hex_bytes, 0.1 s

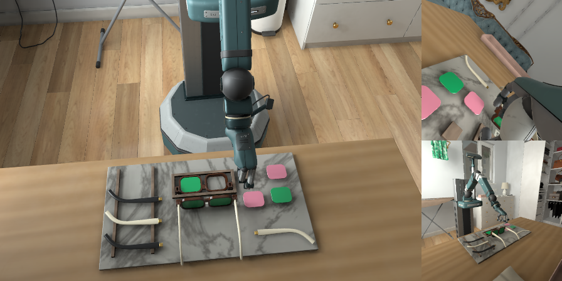R 81 777 444, -4 100 -7, 12 -6 -99, 27, tips 16 17 106, 16 76 108, 6 43 74. Base. Camera 846, 0 81 58, 100 0 0

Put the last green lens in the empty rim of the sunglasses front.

8F38677F9844849811B83800800800800800800800800800800800800
